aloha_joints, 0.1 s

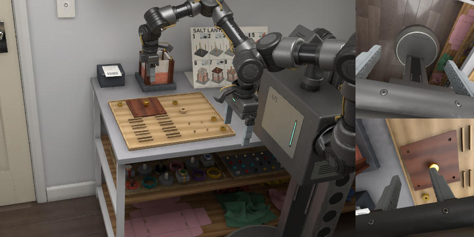R joints -24 131 2 92 -65 37 -70, 418 -602 143, -7 0 -100, 2 100 0, 50. L joints 161 15 -122 117 -45 56 -165, 370 112 307, 0 0 -100, 0 -100 0, 110. Torso joints 570. Base. Camera 933 1040 982, -32 -79 -52, -94 33 8
[2.816, 0.253, -2.136, 2.042, -0.793, 0.981, -2.871, 1.00, -0.420, 2.282, 0.040, 1.608, -1.134, 0.641, -1.222, 0.45, 0.570, 0.000, 0.000, 0.000]

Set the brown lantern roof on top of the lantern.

[2.817, 0.254, -2.136, 2.042, -0.793, 0.980, -2.870, 1.00, -0.480, 2.247, 0.138, 1.703, -1.059, 0.537, -1.066, 0.45, 0.570, 0.000, 0.000, 0.000]
